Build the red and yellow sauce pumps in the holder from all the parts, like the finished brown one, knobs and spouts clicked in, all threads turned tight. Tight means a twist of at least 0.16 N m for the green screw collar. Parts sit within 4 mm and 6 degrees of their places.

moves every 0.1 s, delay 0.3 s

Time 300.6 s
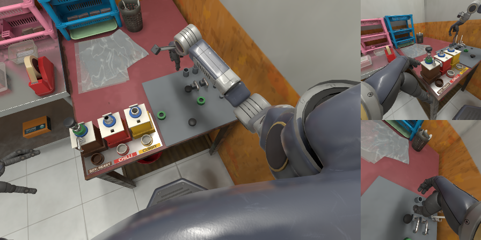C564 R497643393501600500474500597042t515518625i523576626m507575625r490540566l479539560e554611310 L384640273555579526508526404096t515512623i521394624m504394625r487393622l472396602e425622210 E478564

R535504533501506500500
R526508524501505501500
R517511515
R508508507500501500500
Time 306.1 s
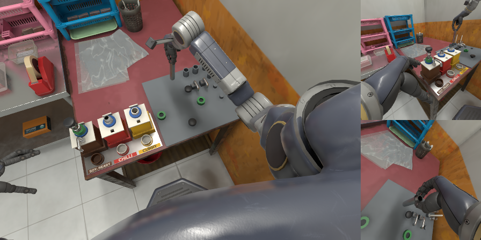C564 R489627379500600501464499593013t516532625i523559625m506561626r490542556l478542551e555610311 L384640273555579526508526404096t515512623i521394624m504394625r487393622l472396602e425622210 E478564

R467486460500493500500e483496507
R467487460500493500500
R468487460499492500500t500512496m500493496r500501500
R470489462499493500500
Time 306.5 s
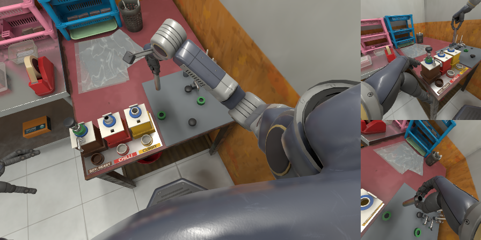C564 R474621361500600501453499588013t516532625i523559625m506561626r490542556l478542551e550610312 L384640273555579526508526404096t515512623i521394624m504394625r487393622l472396602e425622210 E478564

R475495468500494500500
R481502475500495500500
R489510485
R496515492500499501500
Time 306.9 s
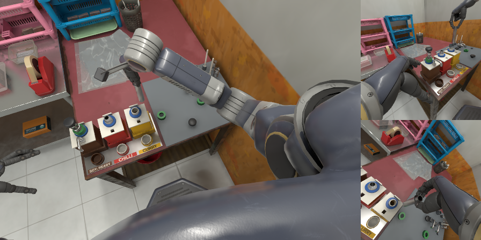C564 R460616344500600501444500583013t515532624i523559625m506562625r490543556l478542551e540608315 L384640273555579526508526404096t515512623i521394624m504394625r487393622l472396602e425622210 E478564

R500511497500499501500e504503497
R501503499
hold
R501499499
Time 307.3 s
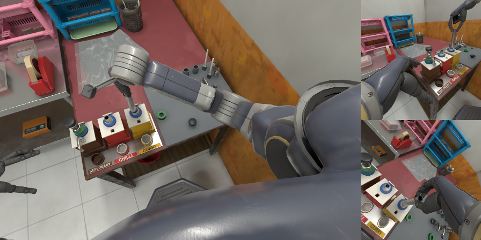C564 R453620336500600501440499580012t515532624i523559625m506560624r490543556l478542551e537609312 L384640273555579526508526404096t515512623i521394624m504394625r487393622l472396602e426622210 E478564

hold
hold
hold
hold
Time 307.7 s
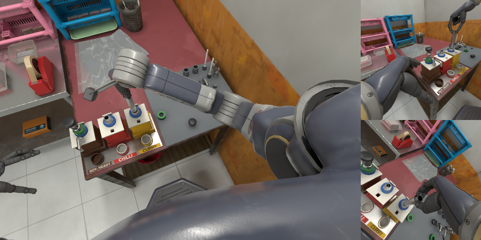C564 R453621336500600501439499580012t515532624i523559625m506560624r490543556l478542551e538609313 L384640273555579526508526404096t515512623i521394624m504394625r487393622l472396602e425622210 E478564

R502499500
hold
R502499499
R502499499
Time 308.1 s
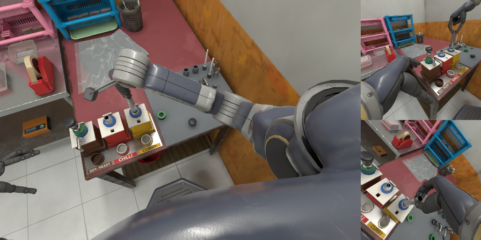C564 R453621336500600501439499580012t515532624i523559625m506560624r490543556l478542551e538609313 L384640273555579526508526404096t515512623i521394624m504394625r487393622l472396602e425622210 E478564

hold
hold
R502499502
R502498503
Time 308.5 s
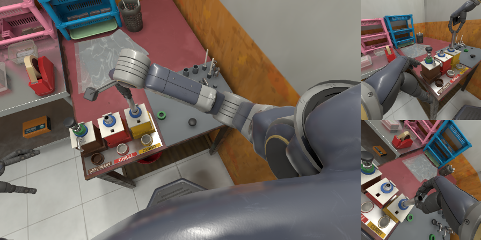C564 R454621336500600501440499580012t515532624i523559625m506560624r490543556l478542551e538609312 L384640273555579526508526404096t515512623i521394624m504394625r487393622l472396602e425622210 E478564

R501499502
R501501500
hold
hold
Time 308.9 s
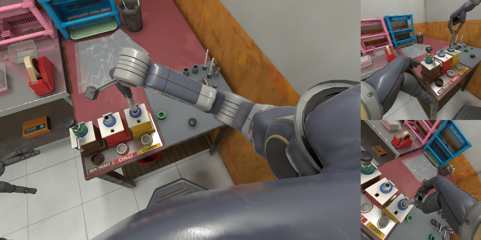C564 R454621337500600501440499580012t515532624i523559625m506560624r490543556l478542551e538609313 L384640273555579526508526404096t515512623i521394624m504394625r487393622l472396602e425622210 E478564

Rt502511497i499494498m500495498
hold
hold
R502500501
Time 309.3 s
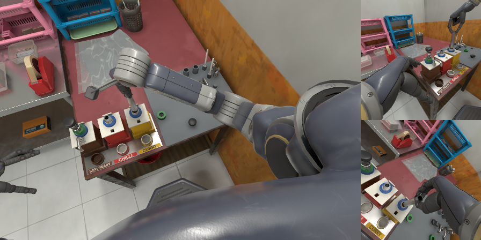C564 R454622337500600501440499580012t515532624i523559625m506560624r490543556l478542551e538609312 L384640273555579526508526404096t515512623i521394624m504394625r487393622l472396602e425622210 E478564

R502500502500499500500
R502501502
R502501500500500500500
R501502499
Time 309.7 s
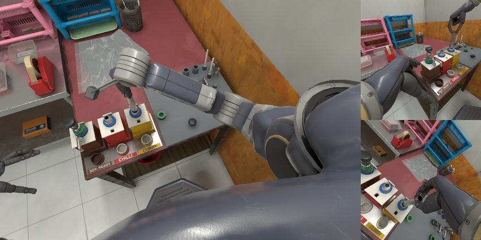C564 R454622338500600501439499580012t515532624i524559625m506560624r490543556l478542551e538610312 L384640273555579526508526404096t515512623i521394624m504394625r487393622l472396602e425622210 E478564

R501504499
R501507497502500500500
R502509495503500500500
R502509495502500499500
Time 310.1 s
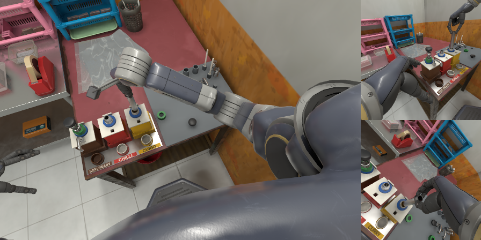C564 R454623338500600501439499579012t515532624i524559625m506560624r490543556l478542551e539610312 L384640273555579526508526404096t515512623i521394624m504394625r487393622l472396602e425622210 E478564

Rt501512497m500497500
hold
hold
hold
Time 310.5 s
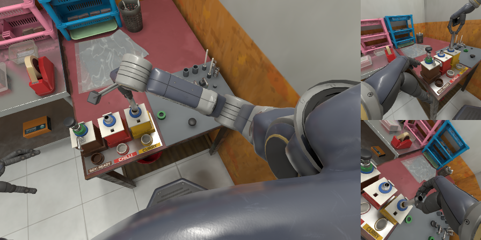C564 R453623338499600505439495579012t515531624i523558625m506559623r490543556l478542551e539611312 L384640274555579526508526404096t515512623i521394624m504394625r487393622l472396602e425622211 E478564

hold
hold
R502500500
R502493499
R500491496504500500500
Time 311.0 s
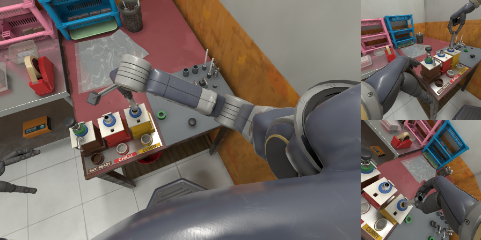C564 R453623338500600505439495579012t515531624i523558625m506559623r490543556l478542551e539611312 L384640274555579526508526404096t515512623i521394624m504394625r487393622l472396602e425622211 E478564

R500492492508500500500
R501495492506500500500
R502497495503500500500
hold
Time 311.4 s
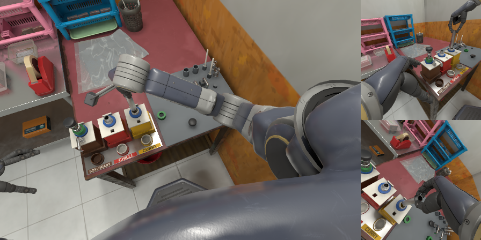C564 R454621336500600509439493579012t515532624i524559625m506560625r490543556l478542551e538610311 L384640273555579526508526404096t515512623i521394624m504394625r487393622l472396602e426622210 E478564

R501500500
hold
hold
hold
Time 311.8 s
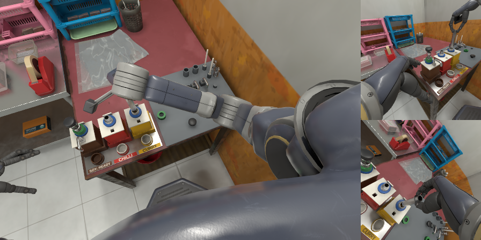C564 R453620335501599513439490579012t515532624i524559625m506560625r490543556l478542551e538610311 L384639273555579526508526404096t515512623i521394624m504394625r487393622l472396602e425622210 E478564

R502499501
R503500504501501500500
hold
R502501500
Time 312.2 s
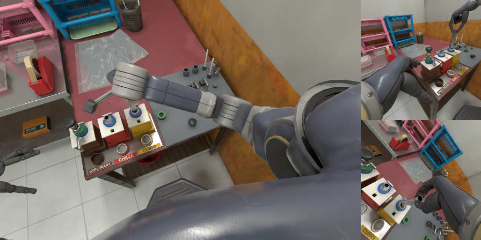C564 R453620335501599513439490578012t515532624i524559625m506560625r490543556l478542551e538610311 L384640273555579526508526404096t515512623i521394624m504394625r487393622l472396602e425622210 E478564

hold
hold
hold
hold
